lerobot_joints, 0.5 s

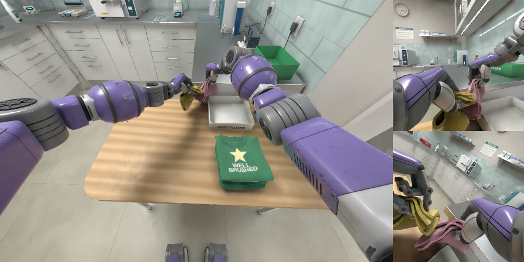R joints 92 4 -29 36 43 -51 -18, 760 -64 938, 16 12 -98, 87 45 20, 0, tips 16 37 124, 16 58 125, 7 45 62, -10 43 55. L joints 98 32 -93 77 1 -16 118, 698 17 946, 34 -62 -71, -91 -1 -42, 0, tips 13 -38 123, 16 -58 124, 7 -45 63, -10 -43 55. Torso joints 434. Base. Head 0 52. Camera 161 0 1310, 62 0 -78, 0 -100 0
{"right_j1.pos": 91.8, "right_j2.pos": 3.8, "right_j3.pos": -28.6, "right_j4.pos": 35.5, "right_j5.pos": 43.1, "right_j6.pos": -51.4, "right_j7.pos": -18.0, "right_grip.pos": 0, "right_thumb_x.pos": 16.2, "right_thumb_y.pos": 36.9, "right_thumb_z.pos": 123.6, "right_index_x.pos": 16.4, "right_index_y.pos": 57.9, "right_index_z.pos": 124.6, "right_middle_x.pos": 6.6, "right_middle_y.pos": 44.8, "right_middle_z.pos": 62.4, "right_ring_x.pos": -10.0, "right_ring_y.pos": 42.8, "right_ring_z.pos": 55.3, "left_j1.pos": 98.3, "left_j2.pos": 31.6, "left_j3.pos": -93.2, "left_j4.pos": 76.7, "left_j5.pos": 1.1, "left_j6.pos": -15.7, "left_j7.pos": 118.1, "left_grip.pos": 0, "left_thumb_x.pos": 12.9, "left_thumb_y.pos": -37.8, "left_thumb_z.pos": 123.2, "left_index_x.pos": 15.9, "left_index_y.pos": -58.2, "left_index_z.pos": 124.3, "left_middle_x.pos": 6.6, "left_middle_y.pos": -45.5, "left_middle_z.pos": 63.0, "left_ring_x.pos": -9.9, "left_ring_y.pos": -42.9, "left_ring_z.pos": 55.4, "t1.pos": 434.0, "forward.pos": 0.0, "left.pos": 0.0, "turn_left.pos": 0.0, "pan.pos": -0.1, "tilt.pos": 51.7}

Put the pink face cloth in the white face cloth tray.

{"right_j1.pos": 90.0, "right_j2.pos": 4.3, "right_j3.pos": -28.2, "right_j4.pos": 35.1, "right_j5.pos": 43.8, "right_j6.pos": -49.7, "right_j7.pos": -19.8, "right_grip.pos": 0, "right_thumb_x.pos": 16.6, "right_thumb_y.pos": 51.2, "right_thumb_z.pos": 118.3, "right_index_x.pos": 18.7, "right_index_y.pos": 43.0, "right_index_z.pos": 118.9, "right_middle_x.pos": 6.6, "right_middle_y.pos": 44.6, "right_middle_z.pos": 63.2, "right_ring_x.pos": -10.0, "right_ring_y.pos": 42.0, "right_ring_z.pos": 56.0, "left_j1.pos": 95.0, "left_j2.pos": 30.2, "left_j3.pos": -91.7, "left_j4.pos": 75.2, "left_j5.pos": -5.3, "left_j6.pos": -15.8, "left_j7.pos": 121.8, "left_grip.pos": 0, "left_thumb_x.pos": 16.9, "left_thumb_y.pos": -51.8, "left_thumb_z.pos": 118.2, "left_index_x.pos": 18.4, "left_index_y.pos": -45.1, "left_index_z.pos": 119.5, "left_middle_x.pos": 6.5, "left_middle_y.pos": -45.5, "left_middle_z.pos": 63.0, "left_ring_x.pos": -9.9, "left_ring_y.pos": -42.8, "left_ring_z.pos": 55.6, "t1.pos": 434.8, "forward.pos": 0.0, "left.pos": 0.0, "turn_left.pos": 0.0, "pan.pos": -0.1, "tilt.pos": 51.7}
